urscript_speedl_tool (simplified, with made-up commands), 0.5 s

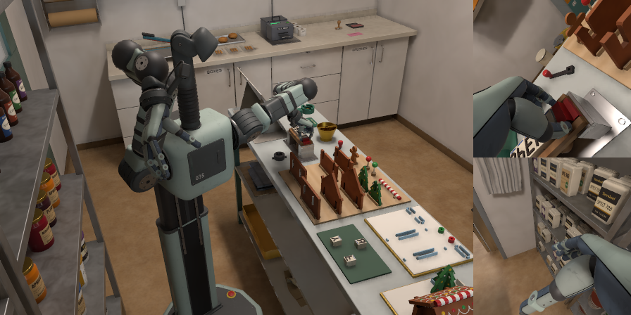R -133 424 692, 61 74 -28, -57 16 -81, 81, tips 13 -10 103, 18 89 104, 3 90 105, -11 90 102. L 269 964 1702, 0 100 1, -96 0 -27, 17, tips 13 -18 105, 12 -59 105, 6 -37 55, -8 -34 50. Base. Camera 1048, -3 53 85, 100 6 0

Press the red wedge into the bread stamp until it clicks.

right: speedl(in_tool([0.000, 0.000, 0.000, 0.00, 0.00, 0.00]), a=5)
right: rq_move(0)
right: set_thumb([0.000, 0.000, 0.000])
right: set_index([0.000, 0.000, 0.000])
right: set_middle([0.000, 0.000, 0.000])
right: set_ring([0.000, 0.000, 0.000])
left: speedl(in_tool([0.000, 0.001, -0.005, 0.00, 0.00, 0.00]), a=5)
left: rq_move(247)
left: set_thumb([0.000, 0.000, 0.000])
left: set_index([0.000, 0.000, 0.000])
left: set_middle([0.000, -0.002, -0.004])
left: set_ring([0.000, -0.002, -0.002])
set_base([0.000, 0.000, 0.000])
